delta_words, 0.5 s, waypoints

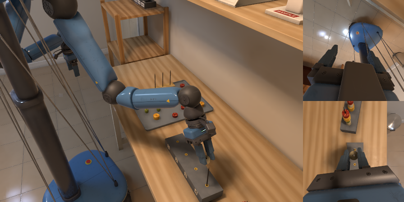R 164 637 514, 26 87 -42, -85 0 -53, 26. L -506 684 1246, 0 100 0, 60 0 -80, 94. Base. Camera 816, -2 60 80, 100 4 0

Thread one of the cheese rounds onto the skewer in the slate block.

R right 9 down 16 near 15 tipaway 0 close 2 L right 0
